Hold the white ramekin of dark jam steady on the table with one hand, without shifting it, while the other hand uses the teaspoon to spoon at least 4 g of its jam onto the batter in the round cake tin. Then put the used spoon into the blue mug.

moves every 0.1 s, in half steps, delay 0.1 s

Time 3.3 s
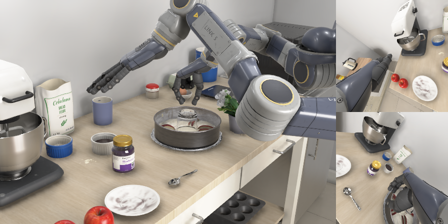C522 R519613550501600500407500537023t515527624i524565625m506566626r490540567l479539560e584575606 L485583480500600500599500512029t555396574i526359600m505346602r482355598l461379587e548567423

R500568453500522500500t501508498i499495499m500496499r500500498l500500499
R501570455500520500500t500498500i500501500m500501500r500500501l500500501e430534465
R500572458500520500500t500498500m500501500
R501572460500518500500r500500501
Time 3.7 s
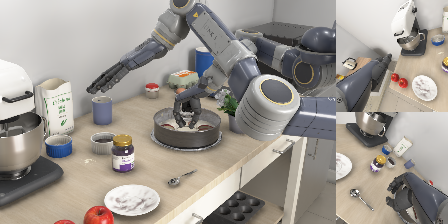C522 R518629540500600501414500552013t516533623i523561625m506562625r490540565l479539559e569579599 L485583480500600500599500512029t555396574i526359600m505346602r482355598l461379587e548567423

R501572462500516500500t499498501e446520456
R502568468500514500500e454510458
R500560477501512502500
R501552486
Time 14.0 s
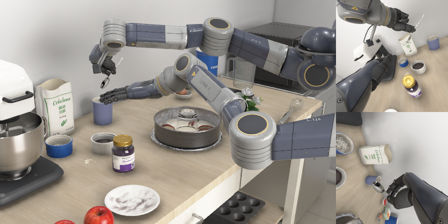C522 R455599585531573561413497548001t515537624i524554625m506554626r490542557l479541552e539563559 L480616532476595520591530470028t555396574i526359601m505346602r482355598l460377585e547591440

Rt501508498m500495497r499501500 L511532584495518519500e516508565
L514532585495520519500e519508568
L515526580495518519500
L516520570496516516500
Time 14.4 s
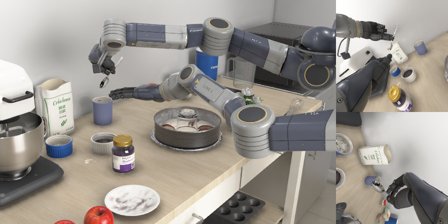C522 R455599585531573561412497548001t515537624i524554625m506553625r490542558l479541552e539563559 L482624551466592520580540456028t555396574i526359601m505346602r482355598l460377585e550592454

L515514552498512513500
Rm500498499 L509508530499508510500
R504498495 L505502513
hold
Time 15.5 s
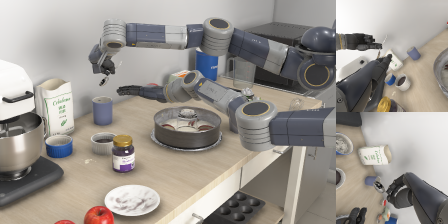C522 R454599585531573561412497548000t515538624i524554625m506552625r490542558l478541552e539563559 L484627562460589522573545449028t555396574i526359600m505346602r482355598l460377585e555594464

hold
hold
L502500496
R505506497e496514493 L502508496e501506502
R505520497e496528493 L503520498e501520502
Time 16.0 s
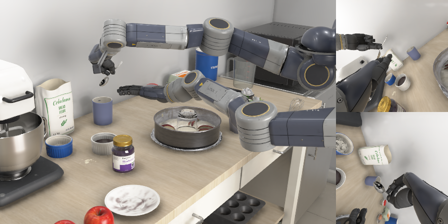C522 R455599585531573561412497548000t515538624i524554625m506552625r490542558l478541552e539563559 L484626562460589522573545449028t555396574i526359600m505346602r482355598l460377585e555594464

R503536498e496542493 L503534498e501536502
R503544498e497548495 L503546498e502546503
R503554498e496552498 L502554496e504550502
R504544500e496546498 L503544498e502544503
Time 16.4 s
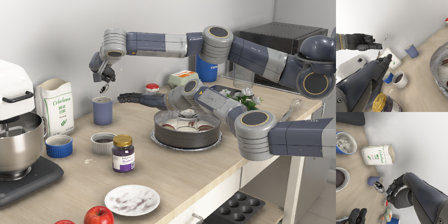C522 R455607585531573561412497548000t515538624i524554625m506552625r490542558l478541552e539571559 L484634562460589522573545449029t555396574i526359600m505346602r482355598l460377585e555601464

R506534499e497542495 L503536498e501538502
R505534497e496546493 L503536498e501540502
R505540497e496548493 L503538498e501544502
R503542498e496548493 L503540498e502544503
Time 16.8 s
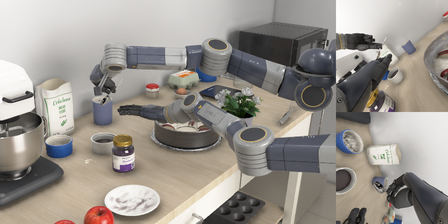C522 R455616585531573561412497548000t515538624i524554625m506552625r490542558l478541552e539580559 L484644562460589522573545449029t555396574i526359600m505346602r482355598l460377585e555610464

R503540498e497548495 L503542498e501544502
R503538498e496546493 L503538498e501542502
R504528500e497542490 L502528496e500536500
R503512498e498526492 L502512496e501522502
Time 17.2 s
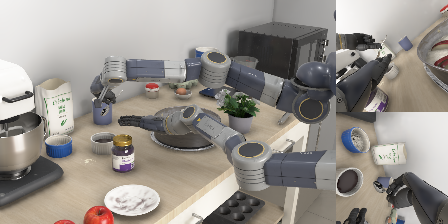C522 R455626585531573561412497548000t515538624i524554625m506552625r490542558l478541552e539590559 L484654562460589522573545449029t555396574i526359600m505346602r482355598l460377585e555620464

hold
R505498497
hold
hold
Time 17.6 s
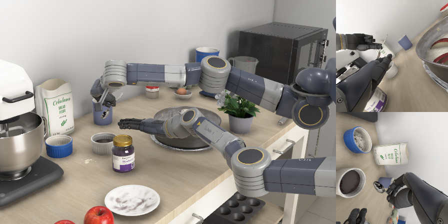C522 R455628585531573561412497548000t515538624i524554625m506552625r490542558l478541552e539592559 L484655562460589522573545449029t555396574i526359600m505346602r482355598l460377585e555622463

L502502499
L500506500
L498512501
L494522501
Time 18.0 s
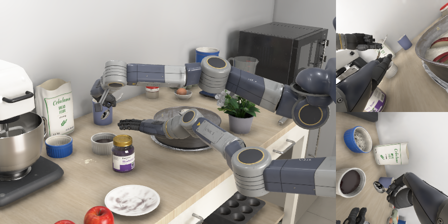C522 R455628585531573561412497548000t515538624i524554625m506552625r490542558l478541552e539592559 L484656562460589522573545449029t555396574i526359600m505346602r482355598l460377585e555623464

L490530503503500501500
L487534505
Rt501508498m500499500 L488534507503500501500
L491530505
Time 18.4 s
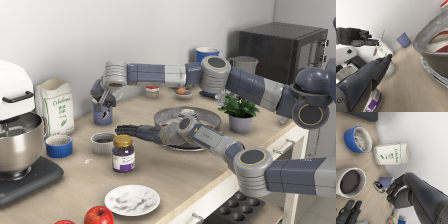C522 R455628585531573561412497548000t515538624i524554625m506552625r490542558l478541552e539592559 L481663563460589522573546449029t555396574i526359600m505346602r482355598l460377585e557625468

L493524504
L497516502501500502500
Rm499497499 L501508497
hold
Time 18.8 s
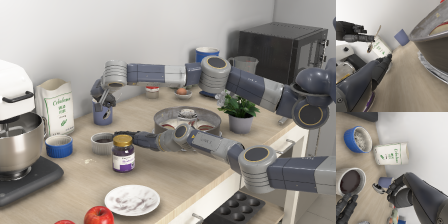C522 R455628585531573561412497548000t515539624i524554625m507553626r490542558l478541552e539592559 L479668565460589523573546449029t555396574i526359600m505346602r482355598l460377585e561626473

hold
L503498498
hold
hold
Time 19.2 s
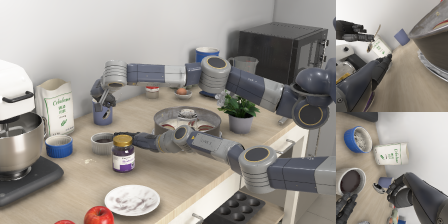C522 R455628585531573561412497548000t515539624i524554625m506553626r490542558l478541552e539592559 L479669565459588523573547450029t555396574i526359600m505346602r482355598l460377585e562626474

hold
L504498495
hold
L504502495
hold
L505502497
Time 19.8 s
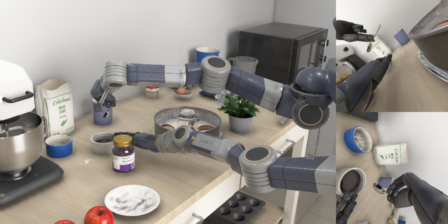C522 R455628585531573561412497548000t515539624i524554625m506553626r490542558l478541552e539592559 L479669565459588523573547450029t555396574i526359600m505346602r482355598l460377585e562626474

L505502497
L505502497
L505502497i500500499
L504502495
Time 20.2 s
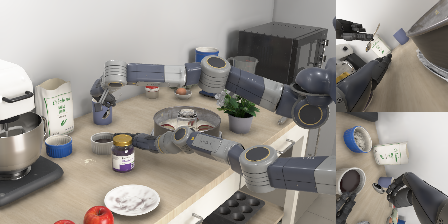C522 R455628585531573561412497548000t515539624i524554625m506553626r490542558l478541552e539592559 L479670565459588523573547450029t555396574i526359600m505346602r482355598l460377585e562627474

L504502495
Li501496495
Lm499501501
Lm499502502r500501500
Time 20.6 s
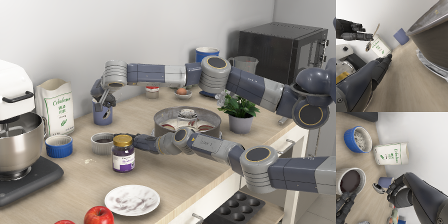C522 R455628585531573561412497548000t515539624i524554625m506553626r490542558l478541552e539592559 L479671565459588523572547450028t555396574i526360602m505346601r482355597l460377585e562627474

hold
R502502496504500500500 Lr500500499
R503512493512498500500 L504502495r501501501
R502526492519498500500 Lm500502503r501500501
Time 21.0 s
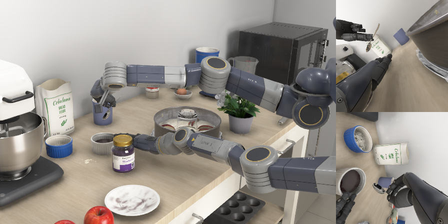C522 R455629585531571563412496548000t515539624i524555625m506553626r490542558l478541552e539593559 L479671565459588523572547449029t555396574i527359601m504346601r482355596l460377585e562627474

R499538491529498501500 L505502497r500499500
R497544488533498501500 Lm500503504r500501502
R497544488530498503500 L504502495m500502502r500501502
R500542493520498502500 Lr500502502
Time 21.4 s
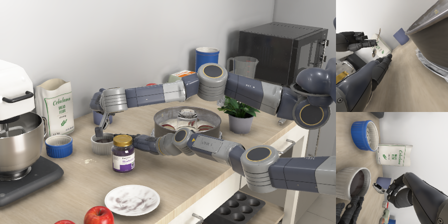C522 R454637584529557577412485544000t515539624i524555625m506553626r490542558l478541552e537598557 L479671565459588523572547450029t555396574i527359601m504345600r482354596l460377585e563627475

R502540496 L506504494m500503503
R502536496503500501500 Lm500504505r500502502
R501532497 Lm500505505r500502502
R500528493 Lm501505506r500503503
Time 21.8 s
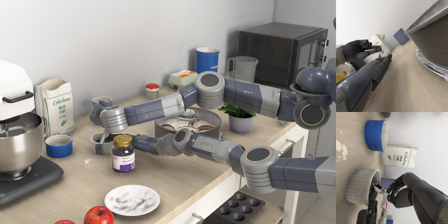C522 R453646583528552581412481543000t515539624i524555625m506553626r490542558l478541552e536604554 L479671565458588524572548450029t555396574i527359601m504345600r482354596l460377585e563627475

R500522493498500501500 L504504495m501506506
R499516491495500503500
R498510489491498508500 Lr500503503
R498508489487498510500 Lm500506506
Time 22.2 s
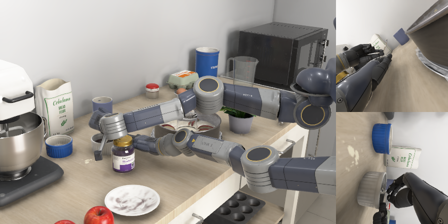C522 R453651581527554580412481543000t515539624i524555625m506553626r490542558l478541552e535607552 L478671565458588524572548450029t555396574i527359601m504346600r482354596l460377585e563627475

R500504493486498511500t503506498i499495498 Lm500506507r500503504
R502500496482498513500 Lr500503504
R505494504477498516500
R508488509473500516500t500504499i500498500m500497499 Lm501507507
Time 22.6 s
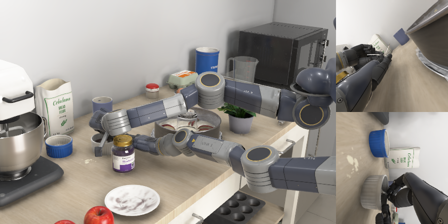C522 R452652580520566573413478544000t516542623i523552624m506551625r490542558l478541552e536605557 L478671565458588524572548450029t555396574i527359601m504346601r482355597l460377585e563627475

R509482511469500518500 Lm501507507
R510476508472500519500 Lr500504504
R511466507481502518500i499497499m500498498 Lm501507508
R509462504489502513500t500505498m500497498
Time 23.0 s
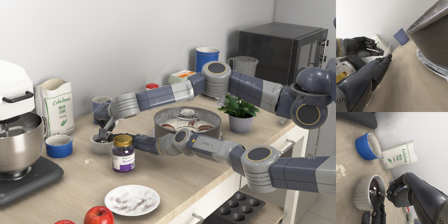C522 R453648582510581557416476549000t516542624i524552625m506550625r490542558l478541552e542599569 L478671565458587524572548450028t555396574i527359600m504346601r482355597l460377585e563627475

R507466503495502508500
R504476500499502503500t500502500i500498500m500499500
Rr500499501l500500501 Lr500503504
Rr500499502l500499502
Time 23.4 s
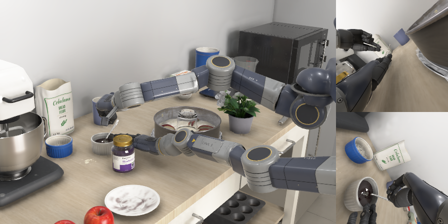C522 R454643583506584554418473551000t516542624i524552625m506550625r490542558l478541552e545595573 L478671565458587524572548450028t555396574i527359600m504346602r482355597l460377585e563627475

Rt500503499m500498499
Ri499497499r500500502
Lr500503503
hold
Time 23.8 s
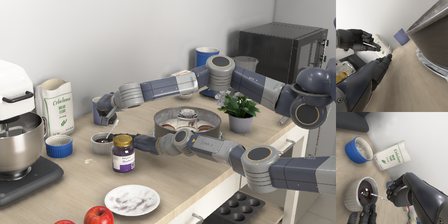C522 R454643582507584555418473551000t516542624i524551626m506550625r490541560l478540554e545595573 L478671565458587524572548450028t555396574i527359600m504347602r482355598l460377585e563627475

R500500500l501500500
hold
hold
hold
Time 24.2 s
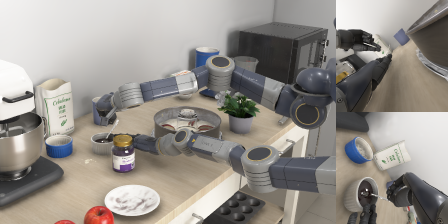C522 R454643583507584555418473551000t516542624i524551625m506550625r490541560l479540555e544595573 L478671565458587524572548450028t555396574i527359600m504347602r482355598l460377585e563627475

R499492505t500502499i500499499m500500499l500500501
R495484515t499495500i500506500m500507500r500500502l500500502
R491476524t499488500i501514501m500514500r500498504
R487472533t499486501i501513501m500515501l500500502
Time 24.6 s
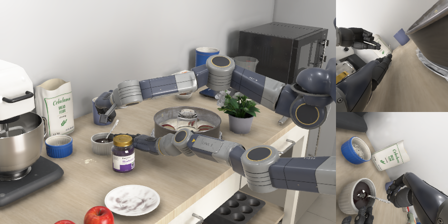C522 R453641585507584555418473551000t515540624i524554625m506553624r490541562l478540556e545595573 L478671565458587524572548450028t555396574i527359600m504347602r482355598l460377585e563627475

R484476540i500510500r500499503l500500502
R485482541t500495500r500500502
R489490532 Lr500502502
R493494520l501500501
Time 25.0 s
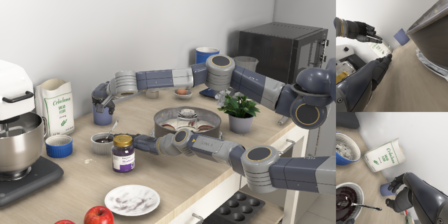C522 R449636594507584554418474551023t515528625i524566625m506566625r490540565l478540558e544594572 L478671565458587524572548450028t555396574i527359600m504347602r482355598l460377585e563627475

R496498509
hold
Rl500499501
Lm500507508
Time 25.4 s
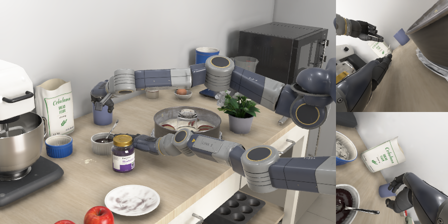C522 R448636596507584554418473551023t515528624i524566625m506566625r490540566l479540559e544595572 L478671565458587524572548450029t555396574i527359600m504346602r482355597l460377585e563627475

hold
R503498498499502503500
R503500498496504505500 Lm501506506
R503504501492506510500 Lr500502503
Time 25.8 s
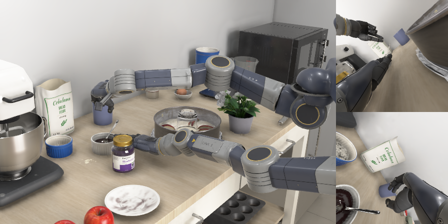C522 R448636596506584554419473552023t515528624i524566625m506566625r490540566l478539560e544595572 L478671565458587524572548450029t555396574i527359600m504346602r482355597l460377585e563627475

R504508502486510515500
R504510502481514518500 Lm501508507
R505510501477516523500
R505512501473520528500 Lm501508508r500503503
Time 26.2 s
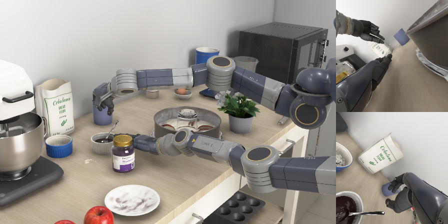C522 R448638596500590543427470562023t515528624i524566625m506566625r490540566l478539560e545596574 L478671565458587524572548450028t555396574i527359600m504347601r482355597l460377585e563627475

R508514505467524531500e512502521 Lm501509509
R508514505465528535500e515500521
R509510507462532537500e516502523 Lr500502502
R510508506458536539500e520504525
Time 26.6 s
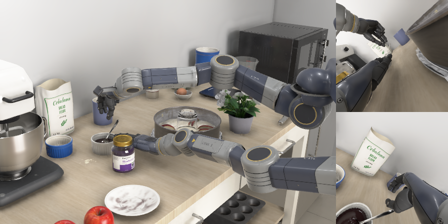C522 R449642596482596521449473581023t515528624i524566625m506566625r490540566l478539560e549596579 L478671565458587524572548450028t555396574i527359600m504347602r482355598l460377585e563627475

R511508507456538540500e521504527 L508504493
R514506508454540539500e524502528 Lm500509510
R517504509452544540500e526504529 L506506494
R518502510451546539500e525506527
